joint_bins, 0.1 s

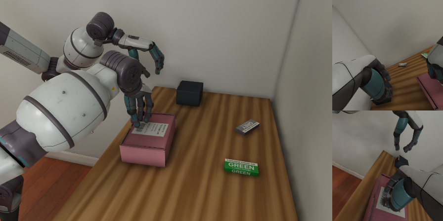R joints 82 20 -59 91 66 -71 -17, 731 111 102, 0 -3 -100, 28 96 -3, 18, tips 22 38 153, 30 77 154, 6 77 154. L joints 46 36 -8 122 20 -76 27, 748 311 203, 36 1 -93, -93 -5 -36, 23, tips 21 -36 153, 30 -79 155, 6 -80 154. Torso joints 438. Base. Camera 889 -539 534, -9 85 -51, 100 9 -1

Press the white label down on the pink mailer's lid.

128 128 128 128 128 127 128 39 128 128 128 128 128 128 128 128 128 128 128 128 128 128 128 128 50 128 128 128 128 128 128 128 128 128 128 128 128 128
